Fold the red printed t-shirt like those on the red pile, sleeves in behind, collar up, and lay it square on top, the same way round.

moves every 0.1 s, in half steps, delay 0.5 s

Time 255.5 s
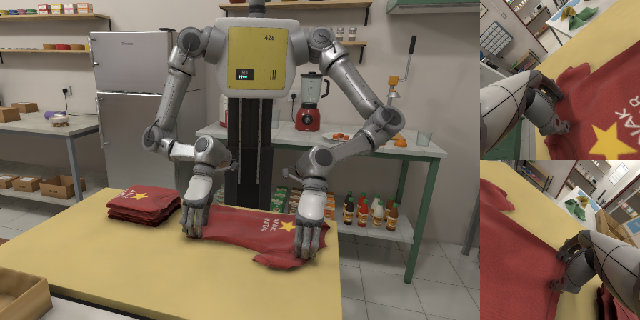C518 R477612439500600499473500404049t513518635i525584636m506584635r489584631e425571529 L546612417500600500527500596052t513484634i524416635m506415635r489415631e623544493

R501506509t501506500i500494500m500495500r500495500 L502504506t501496500i500504500m500504500r500505500
Rt501505500m500495500r500495500 L503504508t501496500i500504500m500504500r500505500
R502506506t501505500i500495500m500495500r500495500 L503504508i500504500m500504500r500505500
R502506506t501506500i500494500m500495500r500495500 L502504506t501496500i500504500m500504500r500505500
R503506508t501506500i500494500m500495500r500495500 L502504506i500504500m500504500r500505500
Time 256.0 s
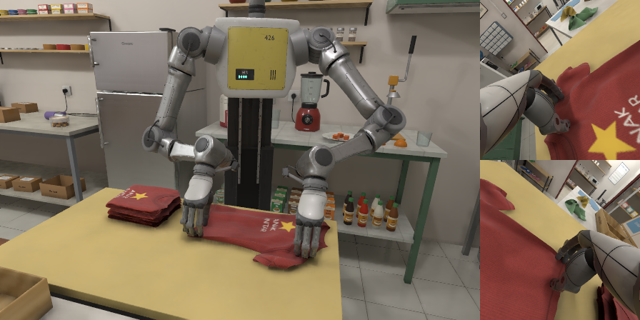C518 R477612439500600500473500404041t514521635i525579636m506579635r489580631e426571530 L546612418500600500527500596046t513481634i525420635m506419635r489419632e624544493

R503506508t501506500i500494500m500496500r500495500 L503504508t501496500i500504500m500504500r500506500
R500506507t501506500i500494500m500496500r500495500 L501504509i500504500m500504500r500505500
R500506507t501506500i500494500m500496501r500495500 L501504509t501497500i500504500m500504500r500506500
R502506506t501506500i499494500m500496501r500495500 Lt500497500i500504500m500504500r500506500
R502506506t501507500i499493500m500495500r500495500 L502504506t500497500i500504500m500504500r500506500
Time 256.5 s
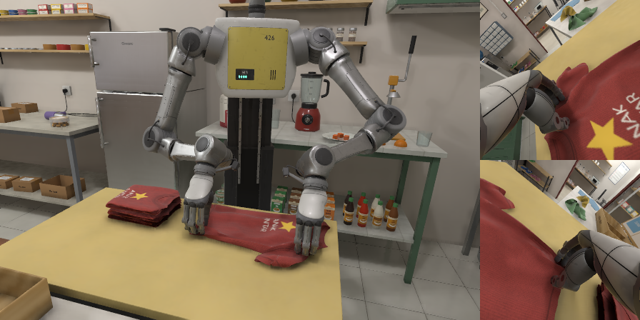C518 R477612440500600500473500404028t515527635i525571636m506572635r489572631e426571531 L546612419500600500527500596036t514477634i525425635m506425635r489427632e624544494

R500508507t501507500i500493500m500494500r500495500 L501504509t500497500i500504500m500504500r500506500
R501508509t501507499i500493499m500494499r500495500 L501504509t500497500i500505500m500504500r500506500
Rt501508499i500493499m500495500r500495500 L500504507t500497500i500505500m500504500r500506500
R500508504t501507500i500493499m500495500r500495500 L500504504t500497501i500505500m500504500r500506500
Rt500502499m500495500r500494500 Lt500497501i500505500m500504500r500506500
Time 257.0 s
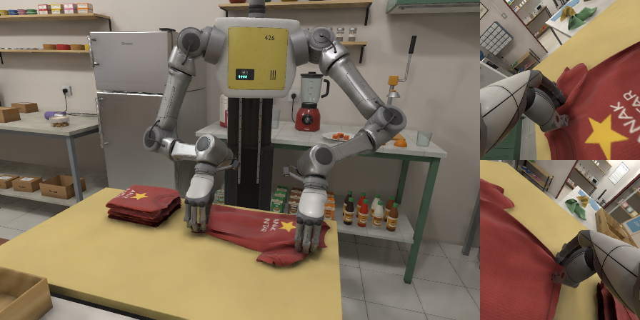C518 R478612442500600500473500404014t516534635i525563636m506565636r489564631e426572532 L547612420500600500527500596025t515472634i525430635m506431635r489436632e625544495

Ri499497499m500494500r500494500 Lt501496500i500505500m500504500
Rm500494499 Lt501494500i500505500m500504500
Rt501506499i499497499m500499499 Lt501494500i500506500m500504500
Rt502518495i498490496m500498498 Lt501494500i500506500m500504500
Rt504530489i496484493m500494496 Lt501494500i500506499m500504500
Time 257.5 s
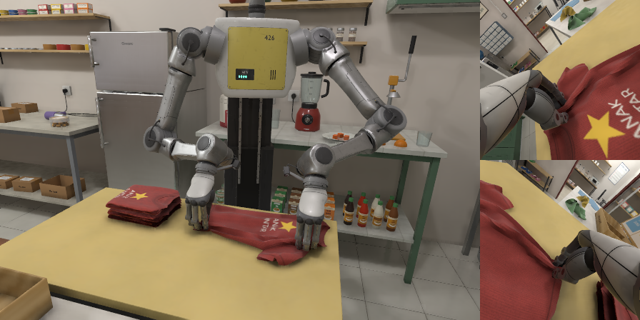C518 R478612443500600500473500404002t516539636i526556636m506558636r489556632e426572532 L547612421500600500527500596014t516467634i525437635m506437635r489445632e626545496

Rt505537484i494480491m500491495 Lt501493499i499506498m500505500
Rt505537484 Lt500497500m500505500
Rt505536483m499491495 Lt501491498m500502499
Rt505536483 Lt503478492i497510496m499505496
Rt505536483m498490495 Lt504466486i495516493m499508495
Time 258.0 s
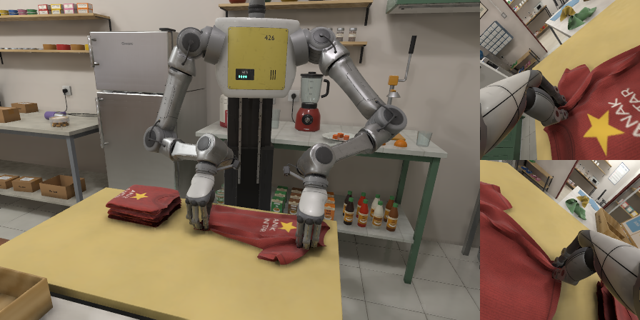C518 R478612443500600500473500404001t516538635i526553635m506556635r489551632e426572532 L547612421500600500527500596003t516463635i526444636m506443635r489449632e626544495

Rt505536483 Lt505463483i495519491m499510494
Rt505536483 Lt504465484
Rt505536483 Lt504465484m500510495
Rt505536483 Lt504466484
Rt505536483 Lt504466484i495521490
Rt505536483 Lt504466484
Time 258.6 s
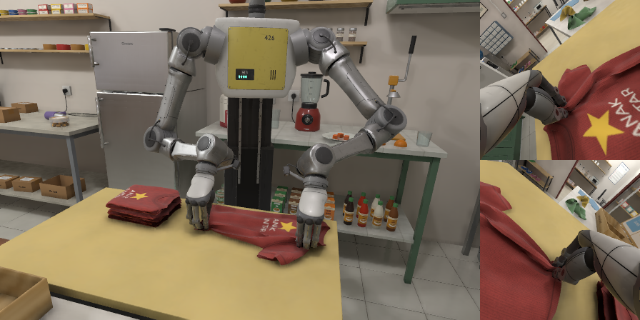C518 R478612443500600500473500404000t517539635i525554636m507556635r489551632e426572532 L547612421500600500527500596000t517461635i527446636m506445635r489449632e626544495

R499506503t505536483 L499502503t504466484
R499500503t505536483 L501496502502500499500t504466484i494520491
R498494504502500499500t505536483 L501490502t504466484
R498488504504500500500t505536483 L502484503502500499500t504466484
R498484504t505536483 L503478505503500498500t504465484i493520491m498511495
R498480504502500499500t505536483 L503474505t504465484
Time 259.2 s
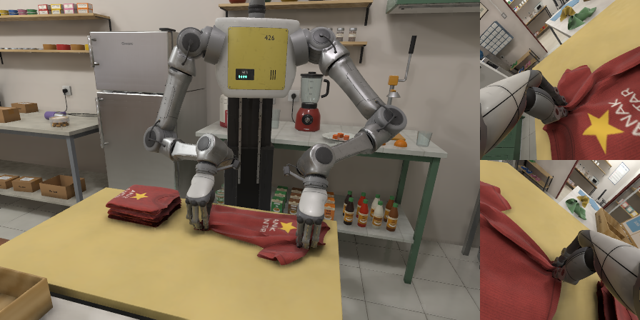C518 R478612443500600500473500404000t517539635i525554636m506556635r489551632e426572532 L547612421500600500527500596000t517459635i526445636m507445635r489449632e626545496

R499480506503500498500t505536483e494496487 L503474505504500500500t504465484
R499480506504500500500t505536483 L503474505504500500500t504465484
R498480504504500500500t505536483 L503472505504500500500t504465484
R499478506504500500500t505536483 L505472508504500500500t504465484
R499478506504500500500t505536483 L506470510506500498500t504465484
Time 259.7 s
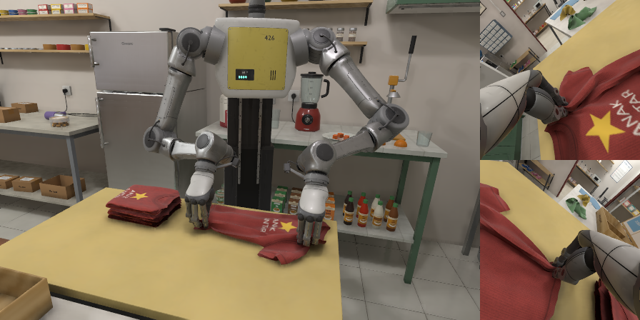C518 R478610443500600502473502404000t517539635i525554636m506556635r489551632e426572532 L548609422501600502527498596000t517459635i527446636m507445635r489449632e627543495

R500480507508500497500t505536483 L505468511508500497500t504465484e509470480
R501480509509500496500t505536483 L505468511511500495500t504465484
R501480509511500498500t505536483 L507468515513500494500t504465484
R502482511512500497500t505536483 L507464519512500497500t504465484
R503482512512500497500t505536483 L508464523512500497500t505465484
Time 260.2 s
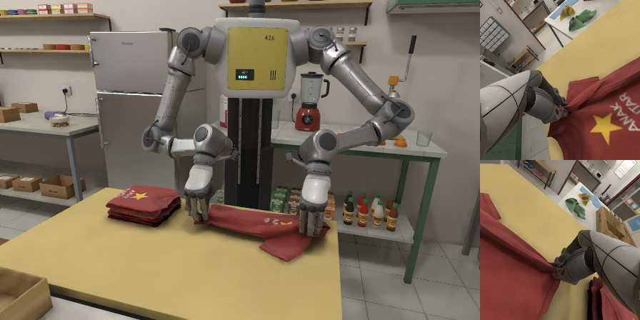C518 R477605444502600506473506404000t517539635i525554636m506556635r489551632e425571530 L549602423501600506527494596000t517459635i526446636m505446635r489449632e630539493

R504480514512500497500t505536483 L507466526514500496500t505465484
R503482512511500498500t505536483 L507472526514502496500t505465484
R503486512511500498500t505536483 L506474525514502496500t505465484
R503488512512500497500t505536483 L505478523514500496500t505465484
R503488512514500496500t505536483 L505480523516500495500t505465484
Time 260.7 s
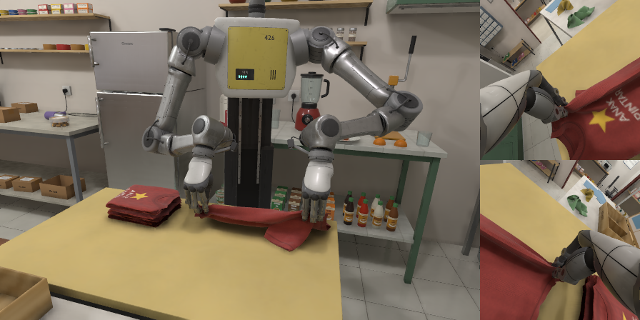C518 R478600446504599514473515405000t517539635i525554636m506556635r489551632e426571528 L551594427504599515527485595000t517459635i526446636m505446635r489449632e633531489

R504488509514500496500t505536483 L505482523516500495500t505465484
R504488509512500497500t505536483 L505484523517500496500t505465484
R502490511512500497500t505536483 L506486525517500496500t505465484
R503492512512498497500t505536483 L506486525516500495500t505465484
R505492511512498497500t505536483 L503488524514500496500t505465483
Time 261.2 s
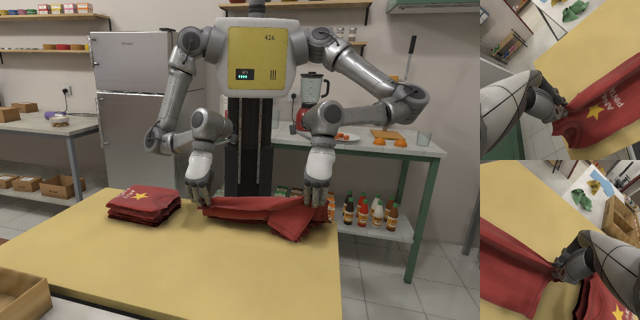C518 R479596450507597524473526407000t517539635i525553635m506556635r489551632e429571525 L553587434508596527526472592000t517459635i526446636m505446635r489449632e635526486

R504492509511500498500t505536483 L504490521512500497500t505465483
R504494509509500499500t505536483 L503492519512500497500t505465484
R504496509509500499500t505536483e497496485 L503492519511500495500t505465484
R503496508508500497500t505536483e478488476 L502494518509500496500t505465484
R502496506506500498500t505536483e469484475 L501496513508500497500t505464483
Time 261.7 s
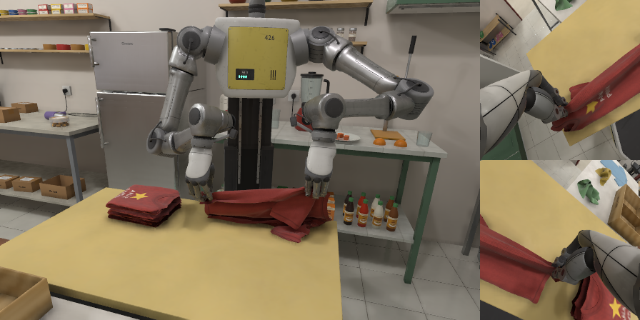C518 R480593453511593536475537411000t517539635i525553635m506556635r489551632e432572522 L555583441512591540525458587000t517459635i526446636m505446635r489449632e635521483

Rt505536483e480490484 Lt505464483
R498498501502500499500t505536483 L500498504t505464483
Rt505536483 Lt505465483
Rt505536483 Lt505465483
Rt505536483 Lt505464483
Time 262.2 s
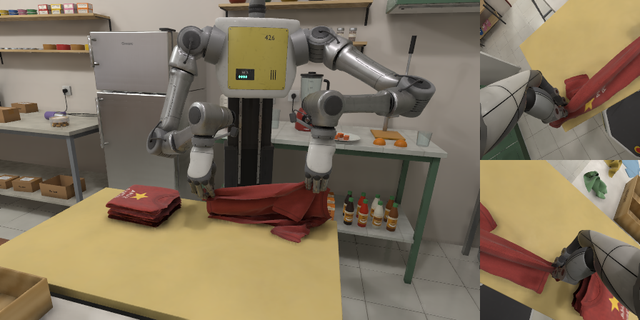C518 R482592455512589544476545414000t516539635i525553635m506556635r489551632e431571519 L556581446514586549523449583000t517459635i526446636m505446635r489449632e635519482

Rt505536483 Lt505464484
R500498504t505536483 L499498503t505465484
Rt505536483 L500498504t505464483
Rt505536483 Lt505465483
Rt505536483 Lt505465483
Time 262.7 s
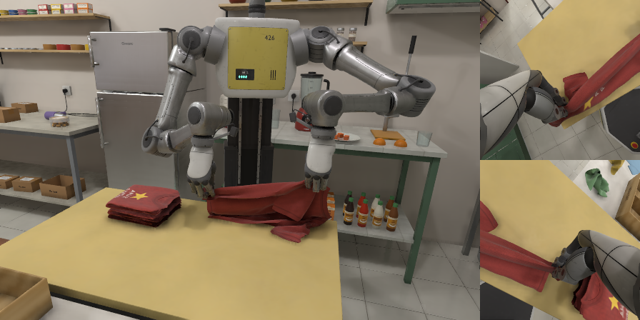C518 R481592456513588545476547415000t516539635i525553635m506555635r489551632e429569517 L556580447515585551523447582000t517459635i526446636m505446635r489449632e635519482

Rt505536483 Lt505465483
Rt505536483 Lt505465483
Rt505536483 Lt505465483
Rt505536483 Lt505465483
Rt505536483 Lt505465483
R499500503t505536483 Lt505465483
R499502503502500499500t505536483 L498502501504500500500t505465483
R498504501503500498500t505536483 L498504501508500497500t505465483
R500504500503500498500t505536483e491494489 L499504498508500497500t505465483
R498506501504500500500t505536483e483490485 L499504498508500497500t505465483
R498506501504500500500t505536483e483490485 L497506499511500498500t505465483
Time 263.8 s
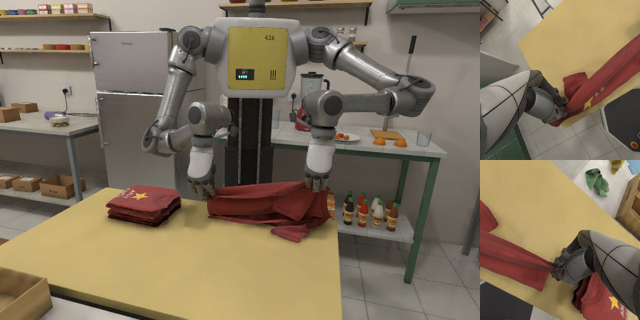C518 R482592456513588545476547415000t516539635i525553635m506555635r489551632e429570517 L556580447515585551523447582000t517459635i526446636m505446635r489449632e635519482

R498506501506500498500t505536483e487490487 L497506499511500498500t505465483
R498506501506500498500t505536483e487490487 L499506498509500496500t505465483
R497506499505500497500t505536483e484490486 L500508496509500496500t505465483
R497508499505500497500t505536483e484490486 L498508497508500497500t505465483
R497508499506500498500t505536483e486490485 L498508494506500498500t505465483
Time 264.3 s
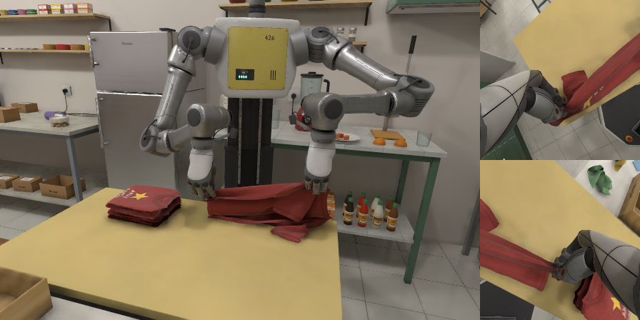C518 R482593456513587548476550416000t516539635i525553635m506555635r489551632e427569516 L556582447516581556522442578000t517459635i526446636m505446635r489449632e633519480

R497508499506500498500t505536483e486488483 L498508494504500500500t505465483
R499508498508500497500t505536483e488488481 L496508491503500498500t505465483
R500508496508500497500t505536483e488486481 L496508486t505465483
R496510493508502497500t505536483e488486481 L495510484502502499500t505465483
R496510493508502497500t505536483e488486481 L495510482t505465483
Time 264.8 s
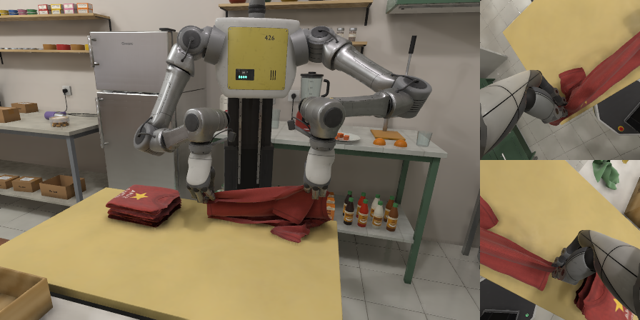C518 R481595456515584552477554419000t516539635i525553635m506555635r489551632e423566513 L556584446518575563520434572000t517459635i526446636m505446635r489449632e629519477

R497508492508500497500t505536483e489486479 L494510480503500501500t505465483
R497508492508500497500t505536483e490486478 L494512480t505465483
R496510493508500497500t505536483e491486479 L495512482502500499500t505465483
R497508492506500498500t505536483e491486479 L495512482t505465483
R497508492504500500500t505536483e490484480 L496512483t505465483
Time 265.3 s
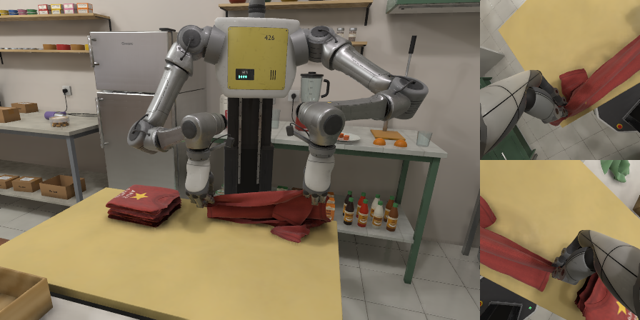C518 R481598455517580558478561424000t516539635i525553635m506555635r489551632e419563509 L555587443519573566520431570000t517459635i526446636m505446635r489449632e625520475

R497510495503500498500t505536483e489486483 L496514483500500500500t505465483
R497508492t505536483e489486483 L496514483t505465483
R497508492502500499500t505536483e491486482 L496516483t505465483
R497508492t505536483e493484481 L495516482t505465483
R496508491502500499500t505536483e493484481 L496516483t505465483
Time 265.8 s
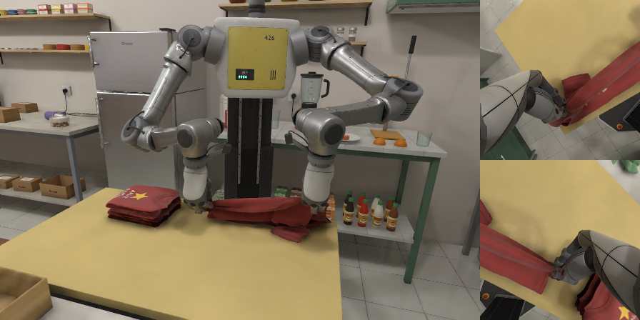C518 R480601452518575564479567428000t516539635i525553635m506555635r489551632e416559504 L554590437520571568519429568000t517459635i526446636m505446635r489449632e620521472

R497508492502500499500t505536483e496488483 L497516485t505465483
R496508493503500501500t505536483 L496518486t505465483
R496506493502500499500t505536483 L496516486t505465483
R497506492502500499500t505536483 L497516485t505465483
R497506492t505536483 L497514488t505465483
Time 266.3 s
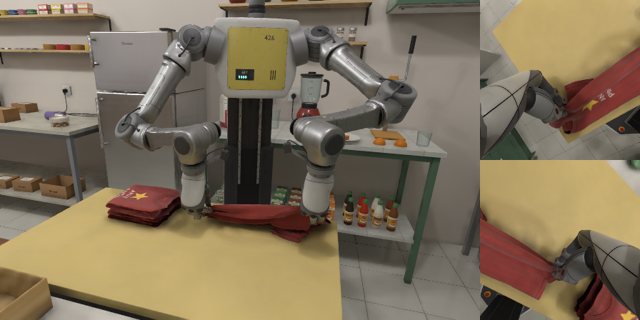C518 R479604450519573566480569430000t516539635i525553635m506555635r489551632e413555500 L552595431520570568519429568000t517459635i526446636m505446635r489449632e615523470

R497504492t505536483 L498514489497500499500t505465483
R497504492t505536483 L498512489t505465483
R498504494t505536483 L498512489497500502500t505465483
R498504494t505536483 L498510489t505465483
R497504495t505536483 L499510491496500500500t505465483
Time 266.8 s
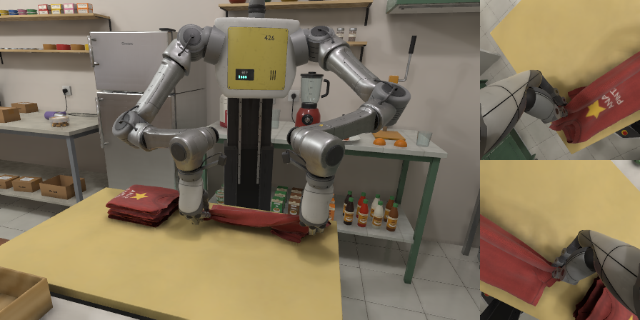C518 R478606447519571568481570432000t516539635i525553635m506555635r489551632e413554497 L551600427520570568519429568000t517459635i526446636m505446635r489449632e610524469

R497504495498500501500t505536483 L497510492t505465483
R498504494t505536483 L498510494t505465483
R498502494t505536483 L498508494498500501500t505465483
R500502496t505536483 L498508494t505465483
R498502497t505536483 L500508496496500500500t505465483
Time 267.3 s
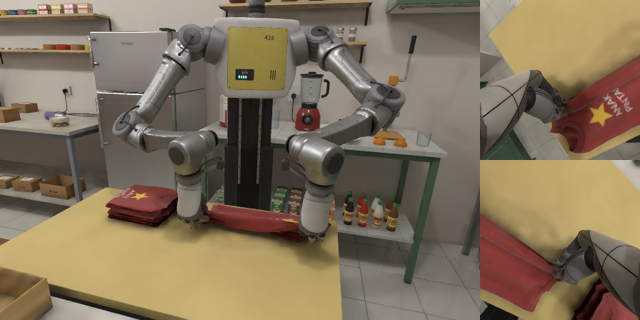C518 R478608445519571568481571432000t516539635i525553635m506555635r489551632e414553496 L550604423519572567520430569000t517459635i526446636m505446635r489449632e606526468

R498502497497500499500t505536483 L500506496t505465483
R500500496t505536483 L500506496t505465483
R501500497t505536483 L500504496t505465483
R499500498t505536483 L499504498498500501500t505465483
Rt505536483 Lt505465483
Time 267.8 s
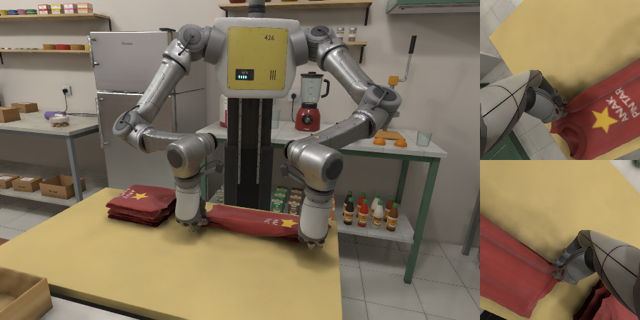C518 R477609443519571567480570431000t516539635i525553635m506555635r489551632e414553495 L550607421519573566520432570000t517459635i526446636m505446635r489449632e604527468

Rt505536483 Lt505465483
Rt505536483 Lt505465483
Rt505536483 Lt505465483
R501498502t505536483 Lt505465483
Rt505536483 Lt505465483
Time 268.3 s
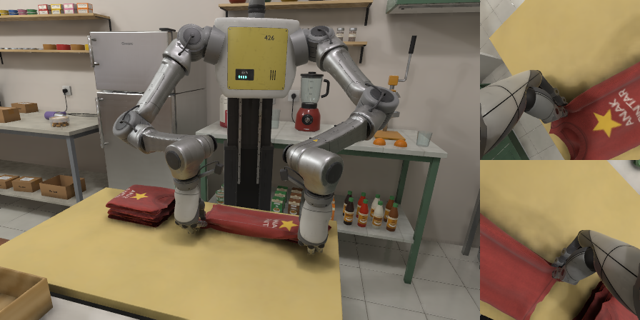C518 R476610441519572567481569431000t516539635i525553635m506555635r489551632e414553495 L549609419519574564520433571000t517459635i526446636m505446635r489449632e602527468

Rt505536483 L504496502t505465483
R503496501t505536483 Lt505465483
Rt505536483 L501498502t505465483
Rt505536483 Lt505465483
Rt505536483 Lt505465483
Rt505536483 Lt505465483
Rt505536483 L501498502t505465483
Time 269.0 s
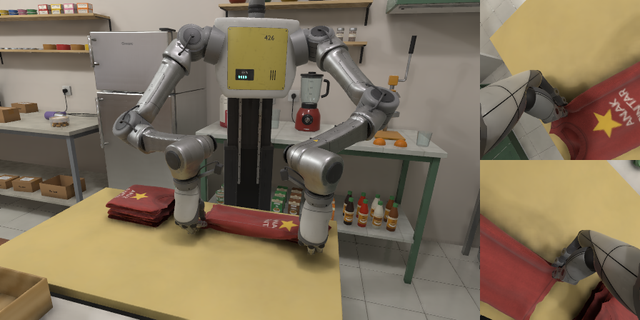C518 R476610441519572567481569431000t516539635i525553635m506555635r489551632e414553495 L549609419518574564520433572000t517459635i526446636m505446635r489449632e603527468

R500500500t505536483 L502498499502500499500t505465483
R498500497t505536483 L501500497t505465483
R498500497t505536483 L500500496502500499500t505465483
R498500497t505536483 L500500496t505465483
R498500494t505536483 L498500494503500501500t505465483
R498500494t505536483 L500500496t505465483
R498500497t505536483 L500498496502500499500t505465483
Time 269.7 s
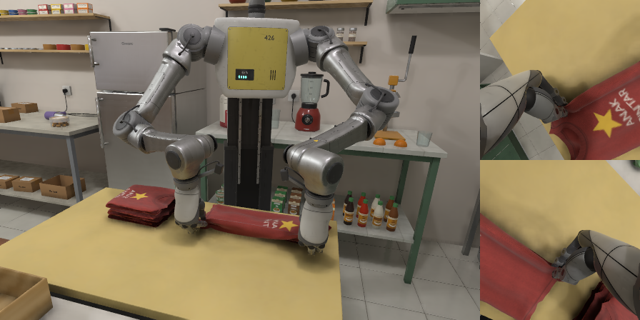C518 R477610441519572567481569431000t516539635i525553635m506555635r489551632e415553495 L549609418519574565520433571000t517459635i526446636m505446635r489449632e602527468

R499500498t505536483 L500498496t505465483
R499500498t505536483 L501498497t505465483
Rt505536483 Lt505465483
Rt505536483 L501498502t505465483
R501498502t505536483 Lt505465483
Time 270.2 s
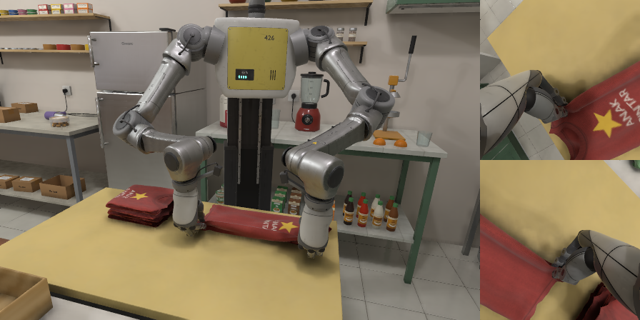C518 R476610439519572567481569431000t516539635i525553635m506555635r489551632e415552494 L549609417519573566520431570000t517459635i526446636m505446635r489449632e599527467

Rt505536483 Lt505465483
Rt505536483 Lt505465483
Rt505536483 Lt505465483
Rt505536483 Lt505465483
Rt505536483 Lt505465483
Rt505536483 Lt505465483
Rt505536483 Lt505465483
Rt505536483 Lt505465483
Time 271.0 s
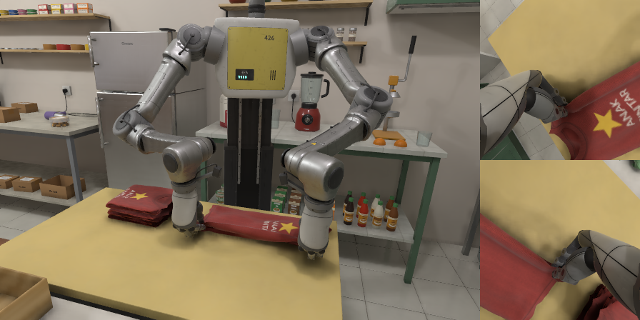C518 R475611438519572567481569431000t516539635i525553635m506555635r489551632e415552493 L549609416519572566519431570000t517459635i526446636m505446635r489449632e597527466

Rt505536483 Lt505465483
Rt505536483 Lt505465483
Rt505536483 Lt505465483
Rt505536483 Lt505465483
Rt505536483 Lt505465483
Rt505536483 Lt505465483
Rt505536483 Lt505465483
Rt505536483 Lt505465483
Rt505536483 Lt505465483
Rt505536484 Lt504465484
R500496504t503526489i497489495m500497497r500506500 L502498503t503476489i496509496m501502497r500494500
R503496508t500505497i500508501m500509500r500514500 L502496506t500497497i499494500m502489500r500487500
R504494509t498490499i501517500m500512499r500516500 Lt498513499i499482500m502482500r500478500
R503494508t498487500i500519500m500517501r500517500 L503494505t497517500i500482500m501484500
R500494507t498485501i498516499m500512501r500511500 L503494505t497517501i499483499m500487500r500489500
R500496507t499494500i498507499m501513501 Lt499507500i499493499m500495500
R500498504t500499500i499501500m501512502 L500496504t500501500i499499499
R500498504m500511502 Lm500498501
R499496503m500511502 L501496502
R499498503m500510502 L501494502
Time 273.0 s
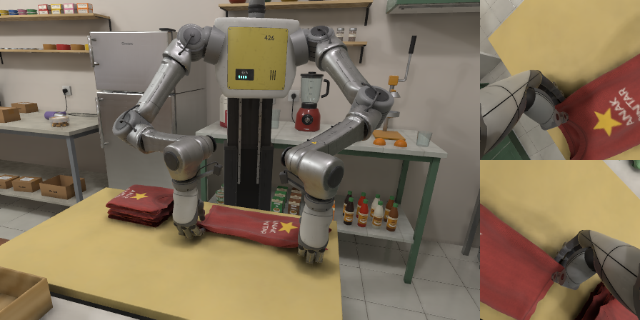C518 R476610440519572566481569430022t515530634i526571636m506566634r489570631e415552494 L549609416519572566519431570026t515471634i525428636m507429635r489427632e598527466

R499498503m500509502 L501494502
R499496503m500508503 L501494502
R501496502
Rm500505502 L499494503m500501500
R498496501m500503501 L500494500
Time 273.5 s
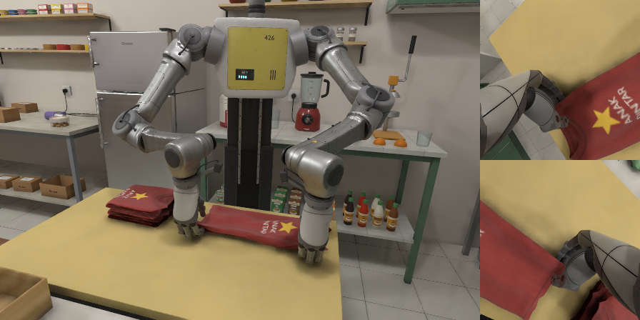C518 R476609441519572566481569430030t515527634i525574636m506574634r489574631e414552494 L549608417519572566519431570033t515474634i524425635m507425635r489425632e599527466

R496496500 L501494497e493490493
R492496498498500501500m500501500 L500494493498500501500
R486496497m500499500 L499494487
R483496496498500501500m500496499 L496494483498500501500
R482496495497500499500m500495499 L497494481497500499500
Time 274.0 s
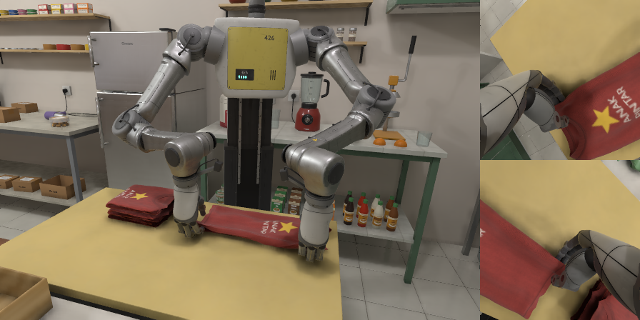C518 R476608441519572567481569430032t515528634i525574636m506578636r489574631e414552495 L549607417519572566519431570033t515474634i524425635m507425636r489425632e599526466

R483494492496500500500m500496499 L498494482496500500500
R483492492 L497492485
R484488494492498503500 L497488488491502504500
R487484494484496505500 L497482492484506505500
R488474493480494506500 L498474497480506506500
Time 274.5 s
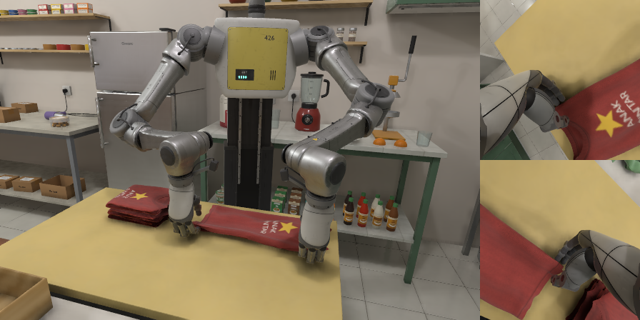C518 R472607440519573566480568430032t515527634i525574636m506577636r489574631e412552495 L548606413519573566520432570032t515474634i524425635m506426636r489425632e597524465

R489466490479494504500 L498466497478506507500
R491464489479494504500 L499462498479506509500
R491462489479494504500 L497462499481506507500
R494462490479494504500 L498464501481506507500
R498464489479492504500 L497464502479508509500
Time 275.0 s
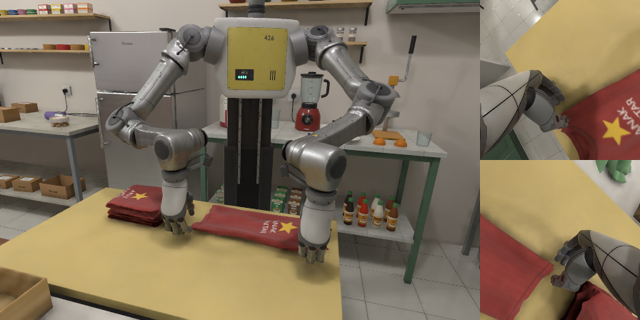C518 R468605437515579559480561423030t515527634i525574636m506574636r489574631e409550496 L547603408519579559523439575032t515474634i524425635m506426636r489425632e598523464

R503466491477488505500 L498466508479512509500
R507466493476486503500 L497468514479514511500
R507468493476486503500 L496470519479514511500
R507470493475486502500 L496472524479514511500e541500523
R510470494477486501500 L497472528479514511500
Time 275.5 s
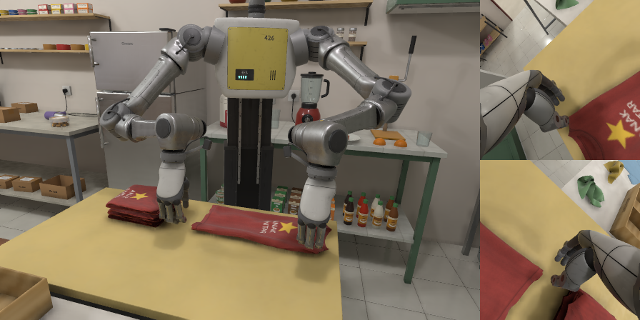C518 R465595433509590543483544412030t515527634i525574636m506574636r489574631e403547498 L546594407516590541532456584032t515474634i524425635m506426636r489425632e610522467

R514472496479488501500e491492501 L496474531482512509500
R511484498487492501500 L497482521490508506500
hold
R500500500
L500500500
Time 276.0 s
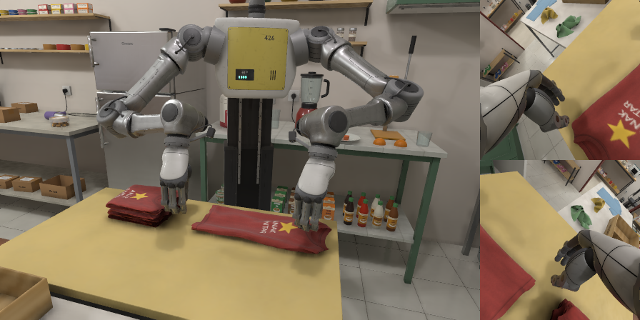C518 R466587429502598522494522403030t515528634i525574636m506574636r489574631e400545500 L545586410511598519546478586032t515474634i524425635m506426636r489425632e622522473

hold
hold
R502498503 L504498502
R507498500 L511498502 B500499498
R517498496500498500500 L518498503498498501500 B499497496
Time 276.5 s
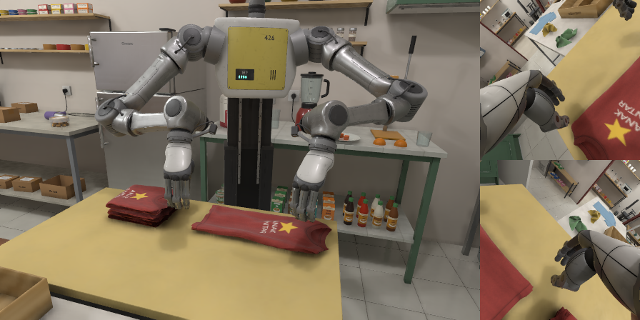C518 R468585428500599514499514401030t515528634i525574636m506574636r489574631e398544501 L544583413508599512551486585032t515474634i524425635m506426636r489425632e627522477

R524498497 L524498504498496501500 B499495493
R530498495500496500500 L529498505500496500500 B499494491
R536498493500494500500 L537498505502496499500 B498492489
R544498491500494500500 L548500505500494500500 B498490487
R550498489497494499500 L554498506500494500500 B498489486
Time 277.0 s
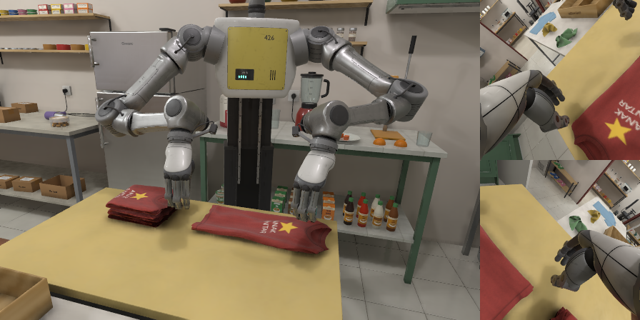C518 R468585428500599514498514401030t515528634i525574636m506574636r489574631e398544500 L544583412507599512551486585032t515474634i524425635m506426636r489425632e627522477

R555498489497494499500 L558498505500494500500 B497489484
R561498487500494500500 L564500507500494500500 B497488482
R566498488500492500500 L569498508500492500500 B497486481
R570498486500492500500e548502457 L574498507500492500500 B496485480
R571498485499492498500 L574498507499492498500 B496485479
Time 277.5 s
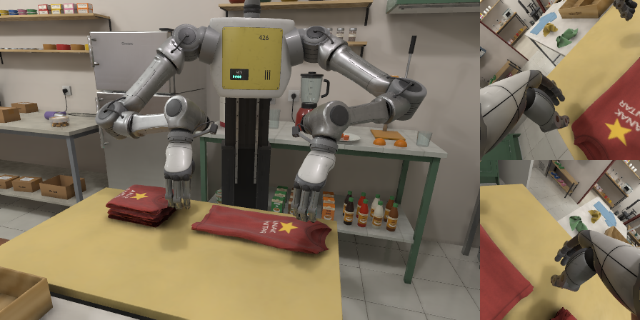C518 R468585427500599514499514401030t515528634i525574636m506574636r489574631e399546500 L545583412507599512551486585032t515474634i524425635m506426636r489425632e627521479

R571498485499492498500 L576496508499490498500e543474530 B496485478
R575498483499490498500 L579498509502490499500 B496484477
R577498484500490500500 L581500507502492499500 B496483477
R574498486500492500500 L578498507500492500500 B497484478
R573498484499492498500 L578498507500490500500 B497484478
